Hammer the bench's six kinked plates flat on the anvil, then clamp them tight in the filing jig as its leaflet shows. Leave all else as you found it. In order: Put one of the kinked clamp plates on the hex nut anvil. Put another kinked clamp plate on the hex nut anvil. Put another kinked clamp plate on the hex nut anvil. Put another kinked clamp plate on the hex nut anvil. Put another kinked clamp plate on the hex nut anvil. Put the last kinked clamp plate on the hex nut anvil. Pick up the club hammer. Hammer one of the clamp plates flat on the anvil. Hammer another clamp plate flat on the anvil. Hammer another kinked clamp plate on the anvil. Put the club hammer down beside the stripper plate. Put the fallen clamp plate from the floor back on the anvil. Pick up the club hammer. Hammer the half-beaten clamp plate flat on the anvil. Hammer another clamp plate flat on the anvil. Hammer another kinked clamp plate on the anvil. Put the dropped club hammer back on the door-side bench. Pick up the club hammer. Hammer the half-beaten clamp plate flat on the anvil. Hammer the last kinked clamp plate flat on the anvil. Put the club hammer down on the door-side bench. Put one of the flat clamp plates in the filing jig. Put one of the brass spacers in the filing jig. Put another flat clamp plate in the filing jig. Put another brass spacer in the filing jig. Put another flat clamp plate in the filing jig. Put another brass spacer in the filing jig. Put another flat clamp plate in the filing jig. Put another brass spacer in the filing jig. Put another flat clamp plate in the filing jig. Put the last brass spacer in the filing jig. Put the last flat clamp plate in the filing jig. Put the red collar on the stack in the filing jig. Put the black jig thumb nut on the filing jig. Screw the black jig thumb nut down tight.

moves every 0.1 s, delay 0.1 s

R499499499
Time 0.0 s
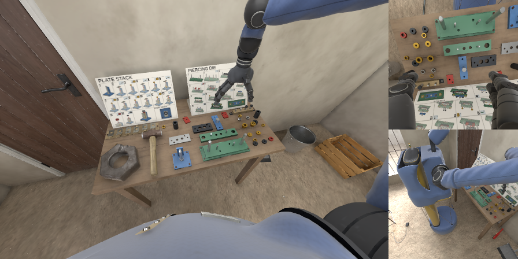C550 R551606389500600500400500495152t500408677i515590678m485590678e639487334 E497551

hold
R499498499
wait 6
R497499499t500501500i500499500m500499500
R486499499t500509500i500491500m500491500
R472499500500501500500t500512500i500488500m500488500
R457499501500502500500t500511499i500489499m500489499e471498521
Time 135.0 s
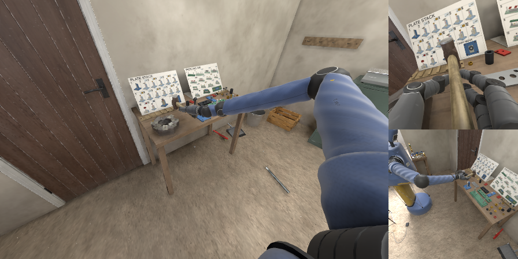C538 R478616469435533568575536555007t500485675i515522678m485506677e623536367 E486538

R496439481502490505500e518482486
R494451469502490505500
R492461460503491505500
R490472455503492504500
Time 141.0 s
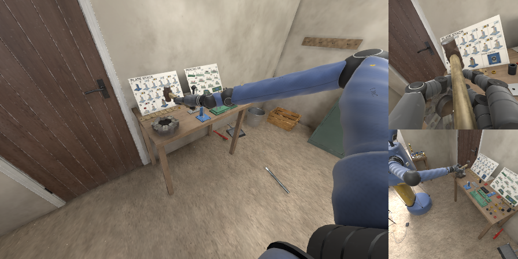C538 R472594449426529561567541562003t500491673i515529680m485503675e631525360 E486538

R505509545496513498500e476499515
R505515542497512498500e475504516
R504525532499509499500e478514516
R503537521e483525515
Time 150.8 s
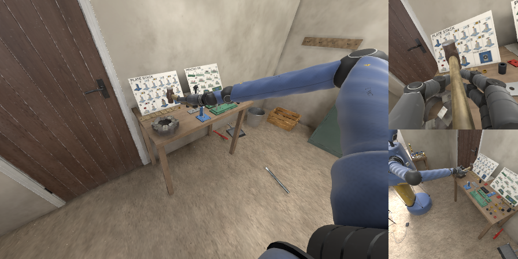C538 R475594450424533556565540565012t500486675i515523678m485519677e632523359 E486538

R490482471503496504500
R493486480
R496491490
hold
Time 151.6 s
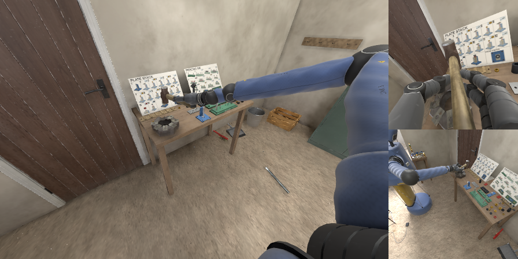C538 R472591442421531553562541568012t500486675i515523678m485519677e635523357 E486538

hold
hold
R498496493507503505500
R499508487509505504500e499513504
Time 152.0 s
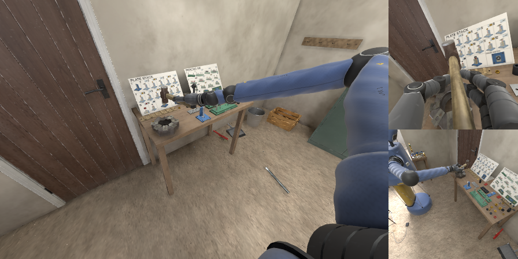C538 R472590441422528556562539568012t500486675i515523678m485519677e635525357 E486538

R512565479501504496500e497521507
R521605477493501489500e497529509
R506530494499500499500e501518503
R481414513511500513500e505493495
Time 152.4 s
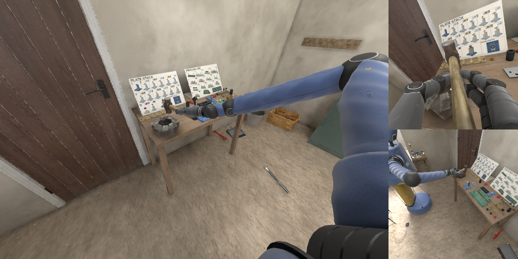C538 R476614435426535557567536565012t500487675i515524678m485518677e633530360 E486538

R479405513511500513500e503487495
R490458501507499507500e504500498
R513562487496500494500e502523504
R524606483491500489500e499531508
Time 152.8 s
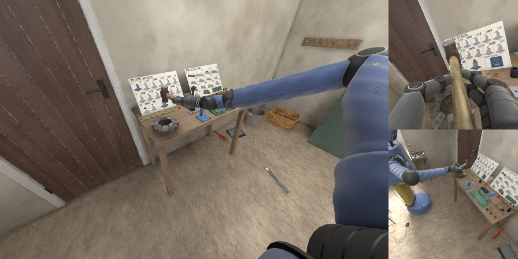C538 R472594439424526559564537567012t500487675i515525679m485520678e634526360 E486538

R507530494499500499500e503516502
R481413512511500513500e507492494
R478403513511500512500e503487495
R489456501507500506500e504499498
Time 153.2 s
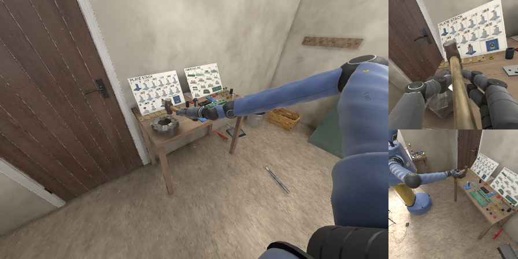C538 R472596438424527559565537566011t500489674i515526679m485520678e633524358 E486538

R513560487496500495500e502522504
R524604483491500489500e500530507
R507529495499500499500e502515502
R480413512511500513500e505491495
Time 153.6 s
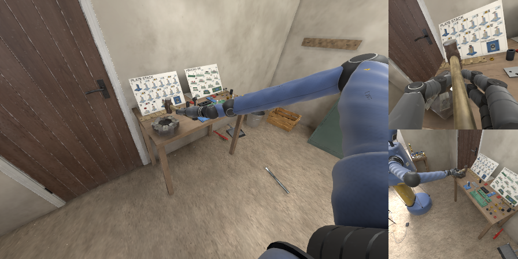C538 R476614435426535557567536565011t500488674i515526679m485517677e633530359 E486538

R477402512511500513500m500485494e503485495
R487443503e504496497
R499491498e503509500
Re504509500
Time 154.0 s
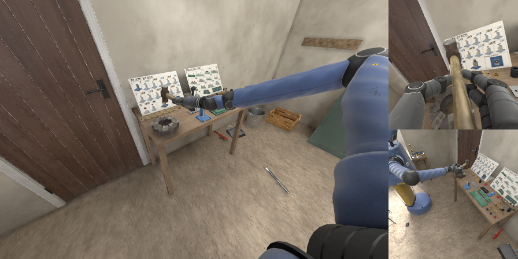C538 R471591439423525560564537567011t500489674i515526679m485519678e634524359 E486538

Re502509501
Re503510501
Re503510501
Re503510501
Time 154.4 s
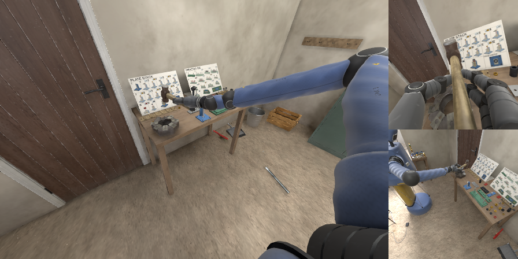C538 R471591439423524560564537567011t500489674i515526679m485519678e634524358 E486538

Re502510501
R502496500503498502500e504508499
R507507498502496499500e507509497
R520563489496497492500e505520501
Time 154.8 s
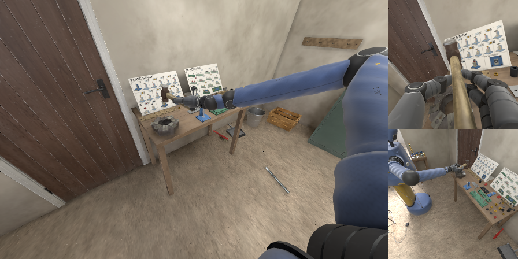C538 R472591439423526558563537568011t500489674i515526679m485519678e635523357 E486538

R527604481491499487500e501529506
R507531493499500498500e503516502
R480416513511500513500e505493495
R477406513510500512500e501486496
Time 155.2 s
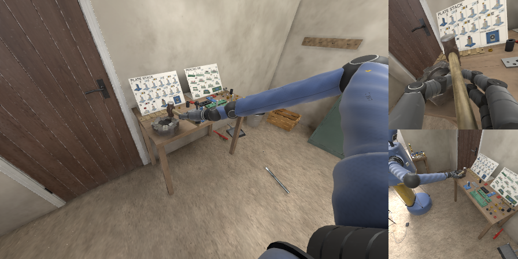C538 R477609436424535555565536567012t500489674i515527679m485520678e635526357 E486538

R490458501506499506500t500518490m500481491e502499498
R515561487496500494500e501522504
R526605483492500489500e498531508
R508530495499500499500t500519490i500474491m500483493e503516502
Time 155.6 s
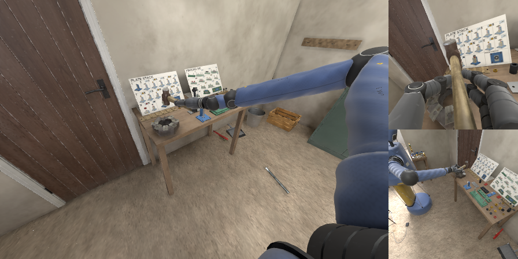C538 R479615436425539554566535566011t500489674i515526679m485519677e635528359 E486538

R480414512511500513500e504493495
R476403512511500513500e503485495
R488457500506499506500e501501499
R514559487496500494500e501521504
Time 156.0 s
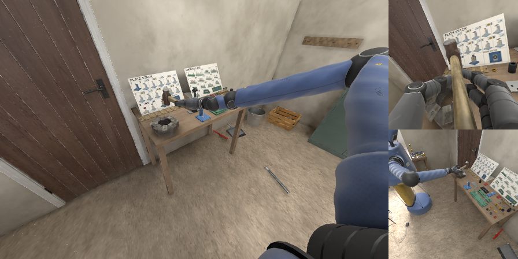C538 R473591439422527557562536569011t500489674i515526679m485518677e635523357 E486538

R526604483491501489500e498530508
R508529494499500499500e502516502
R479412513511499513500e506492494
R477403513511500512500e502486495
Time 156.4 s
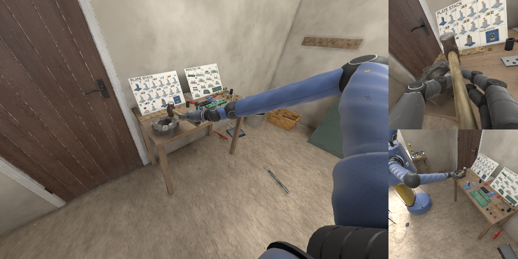C538 R477610436424536555565536567010t500490674i515527680m485517677e635526357 E486538

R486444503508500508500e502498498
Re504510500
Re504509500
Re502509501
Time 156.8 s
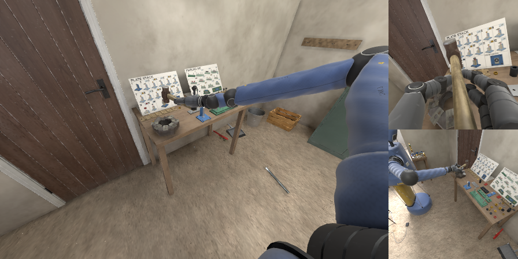C538 R473591440422527557563536569010t500490674i515527680m485517677e635523357 E486538

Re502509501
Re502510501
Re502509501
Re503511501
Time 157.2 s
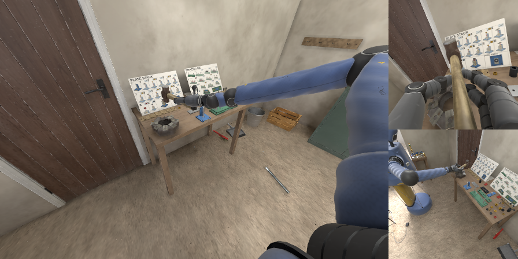C538 R473591440422527557563536569010t500490674i515527680m485517677e635522357 E486538

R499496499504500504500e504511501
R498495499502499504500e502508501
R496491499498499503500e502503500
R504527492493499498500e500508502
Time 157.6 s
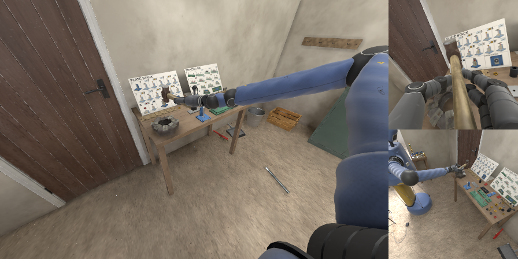C538 R473590440422527556562537569010t500490674i515527680m485517677e635521357 E486538

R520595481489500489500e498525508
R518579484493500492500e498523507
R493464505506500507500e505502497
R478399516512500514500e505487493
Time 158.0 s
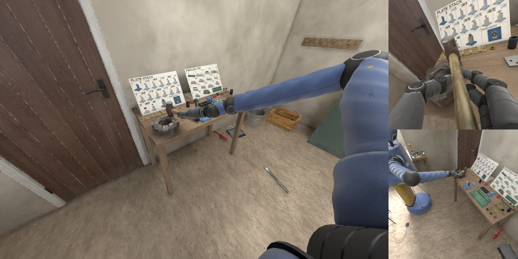C538 R477613436424541551565540565009t500489674i515527679m485515676e634525358 E486538

R482419509e504492495
R502512492501500500500e503511501
R523597482492500489500e498528508
R519578487494500492500e500524506
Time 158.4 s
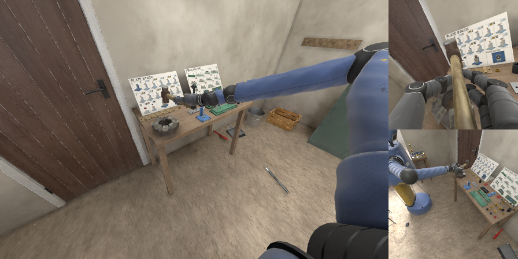C538 R474599439423535553564540566009t500490673i515528680m485516677e634524359 E486538

R492463506506500507500e506504497
R476397514512500514500e503487494
R480417509510500511500e504489495
R502510492501499500500e502510501
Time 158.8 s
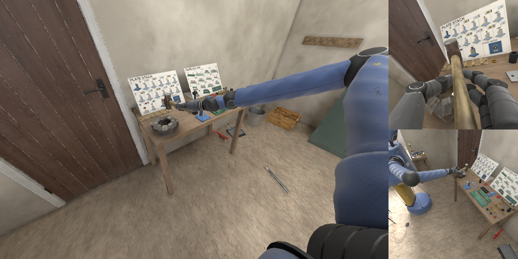C538 R472591440422530554562540567009t500491673i515528680m485515677e634521357 E486538

R523597483492500489500e498527508
R520578487494500492500e500524506
R492463505506500507500e505503497
R476397514512500514500e505486493
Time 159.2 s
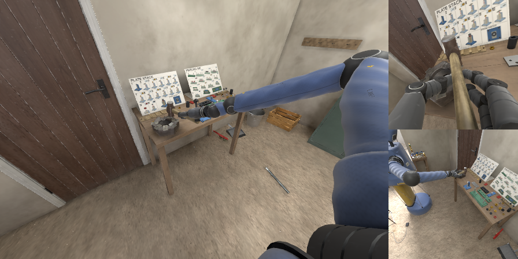C538 R478614436425541552565539565008t500490673i515528680m485514676e634526358 E486538

R480416509510500511500e503489495
R494472499e503504499
R500494500e503509500
Re504510500
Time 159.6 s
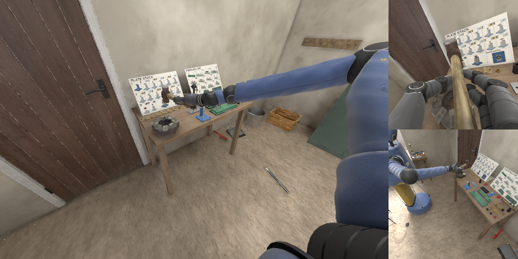C538 R472590440422531554562540567008t500491673i515529680m485515677e635521357 E486538

Re502510501
Re502508501
Re502509501
Re502509501
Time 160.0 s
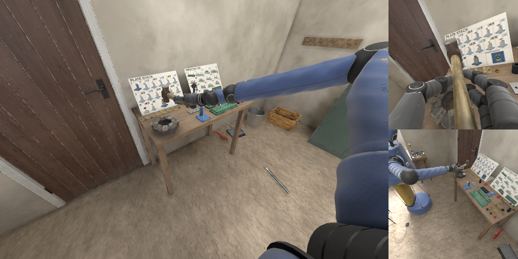C538 R472590440422530554562540567008t500491673i515529680m485515677e634520357 E486538

Re503511501
R499495499503499503500e503511501
R499495498502499503500e502511501
R507531492498499498500e501517503
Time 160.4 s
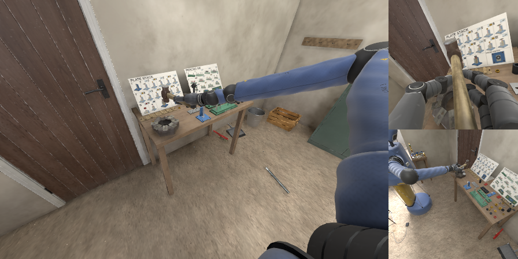C538 R472590440421531553562541567008t500491673i515529680m485515677e634520357 E486538

R522596481492499490500e499528508
R518579484e499525507
R492464505506500507500e503503498
R476400515512500514500e503487494
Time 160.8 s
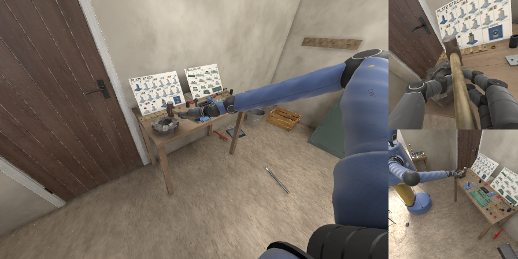C538 R477613436424541550565541565008t500490673i515528680m485514676e634525358 E486538

R481419509510500511500e504492495
R503511492501500500500e503513501
R524596482492500490500e501528507
R519577487e500523506
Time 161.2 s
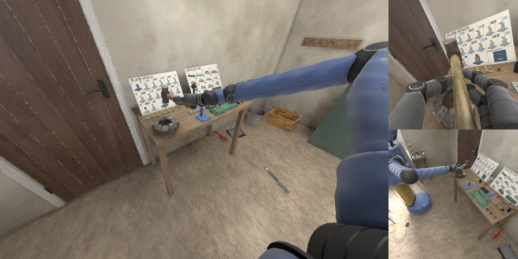C538 R474600438422536552563541566008t500491673i515529680m485514676e634524359 E486538

R491462506506500507500e505502497
R475398515512500513500e503486494
R480417509510500511500e503489495
R502509492501500500500e502510501
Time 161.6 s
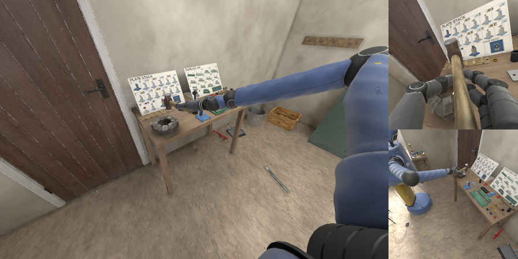C538 R472591439421531553561541567008t500491673i515529680m485514676e634520357 E486538

R524595482492500490500e500527507
R519576487e500524506
R491460506506500507500e505502497
R475397514512500514500e503486494
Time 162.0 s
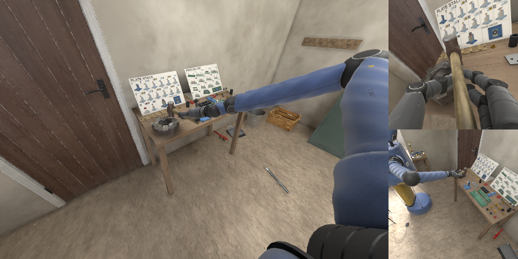C538 R477614436424541550565541564007t500491673i515529680m485512675e634525358 E486538

R480416509e503489495
R494472499505499505500e502504499
Re503510500
Re504509500
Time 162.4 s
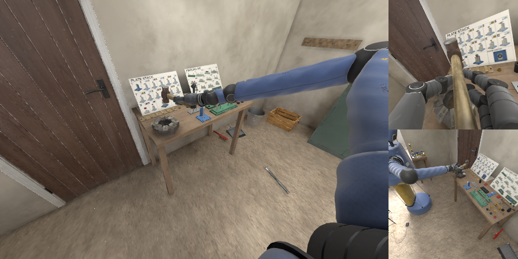C538 R472590440421531552561542568007t500492673i515530680m485513676e635520357 E486538

Re502509501
Re502509501
Re502510501
Re503510501
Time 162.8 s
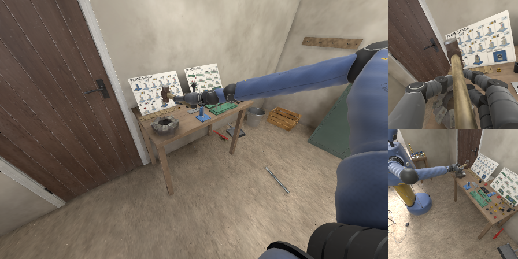C538 R472589440421531552561542568007t500492673i515530680m485513676e634520357 E486538

R498494498e503510501
Re502509501
R498494498e502509501
Re503510501
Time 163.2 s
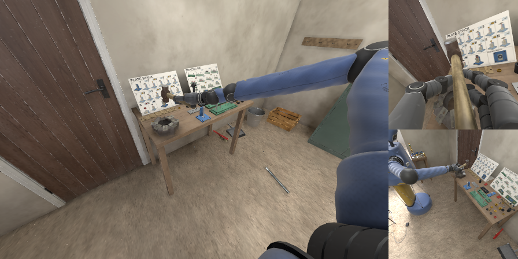C538 R471589440421531552561542568007t500492673i515530680m485513676e634519357 E486538

Re503511501
R499496498e503511501
Re503510501
Re503510501
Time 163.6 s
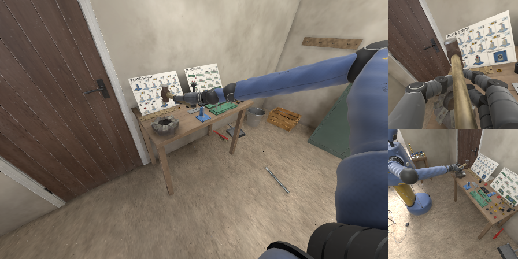C538 R471589440421531552561542568007t500492673i515530680m485513676e634520357 E486538

R504497489505502503500e509514497
R512500475507506505500e520520491
R518502465509508506500e525525488
R519503465509508506500e524527489
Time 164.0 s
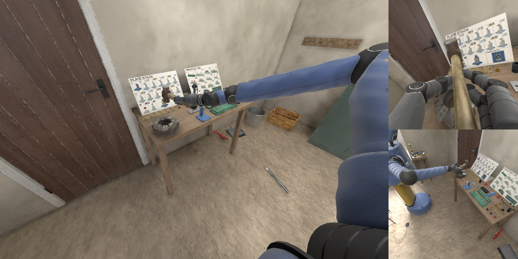C538 R476590432424526559565540565007t500492673i515530680m485513676e640523353 E486538

R513502474507506505500e517524493
Re508517498
R507539489499500497500e506520501
R520603478491499489500e501532506
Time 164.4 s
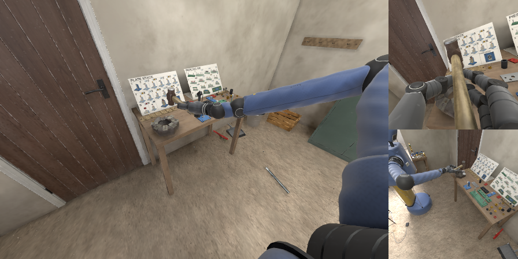C538 R480592426427523564568539563007t500491673i515529680m485513676e643528352 E486538

R515571483494500494500
R490452508508500508500
R478399518513499512500
R484427510
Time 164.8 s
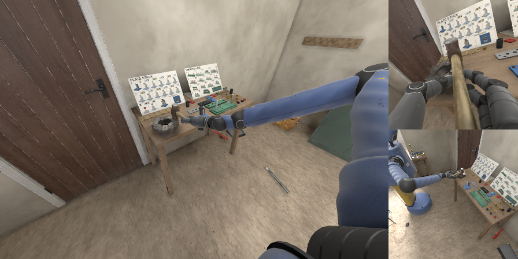C538 R480594425427524564568539562007t500492673i515530680m485513676e643529351 E486538

R505525490500500498500e500507502
R523603479490500490500e500523506
R516571485494500494500e503521503
R489450509508500508500e503499497
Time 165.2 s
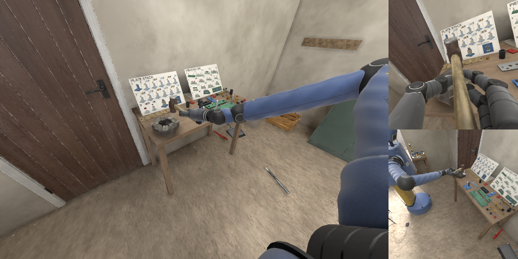C538 R486618421430537561571538559006t500492673i515529680m485512675e644534353 E486538

R476397517513500512500e503482495
R482424509511500509500e503489497
R505523490500500499500e505516500
R523601480491500490500e502532505
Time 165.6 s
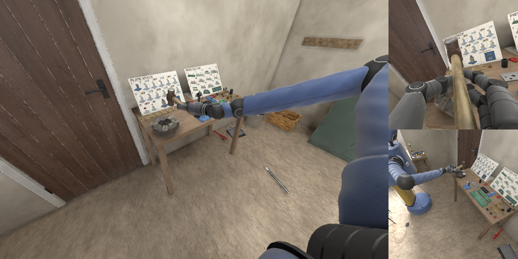C538 R480593425427524564568538563006t500492673i515530680m485512675e644528353 E486538

R517570486494500494500e502524503
R489450509508500508500e504497497
R476396517513500512500e503482495
R481422509511500509500e502490497
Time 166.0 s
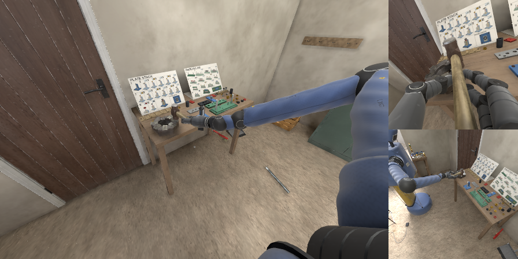C538 R481602424428528563569539561006t500492672i515531680m485512675e642527351 E486538

R504521490500500499500e505515500
R523600480491500490500
R517569486494500494500i500470489m500493496
R490451509508500508500e504494497
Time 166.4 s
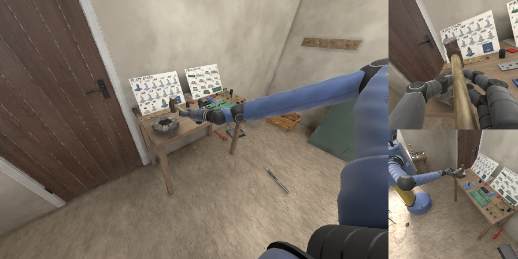C538 R486618421430537561572538559005t500492672i515530680m485510674e644536353 E486538

R476396517514499513500e501474496
R481423509e501485497
R495479499e503505499
Re505509499
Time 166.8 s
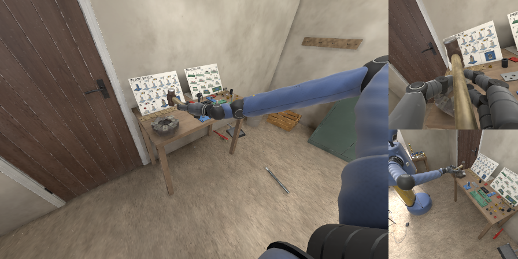C538 R480593426427524564567539563005t500493672i515531680m485511674e644527352 E486538

Re503508500
Re503508500
R497491497e503508500
Re504509500
